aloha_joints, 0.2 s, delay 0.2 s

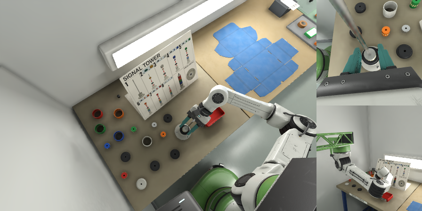R joints 102 73 -107 117 -68 72 -81, 602 -79 90, 1 71 -71, 100 -1 0, 42. Torso joints 353. Base. Camera 602 138 860, 22 -25 -94, -70 -72 2
[1.784, 1.273, -1.860, 2.036, -1.186, 1.261, -1.420, 0.44, 0.353, 0.000, 0.000, 0.000]

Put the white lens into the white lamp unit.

[1.754, 1.313, -1.786, 1.951, -1.105, 1.325, -1.465, 0.44, 0.353, 0.000, 0.000, 0.000]
